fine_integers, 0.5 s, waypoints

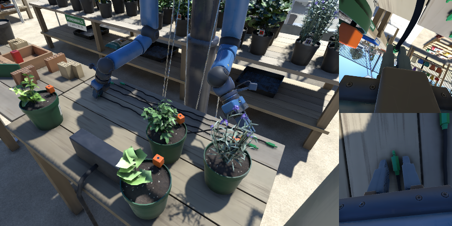R 402 -340 17, 4 -49 -87, -100 -8 0, 28. L 366 439 144, 28 75 -60, -95 11 -29, 11. Base. Camera 946 492 669, -63 -42 -65, -56 83 0
40238,-34022,1734,20152,-18694,5264,2798,36648,43866,14387,-16114,15745,4616,1066,0,0,0

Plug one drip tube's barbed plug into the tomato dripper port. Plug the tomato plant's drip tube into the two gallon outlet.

40224,-34007,1709,20141,-18674,5276,0,36648,43857,14393,-16117,15747,4614,0,-9,15,2
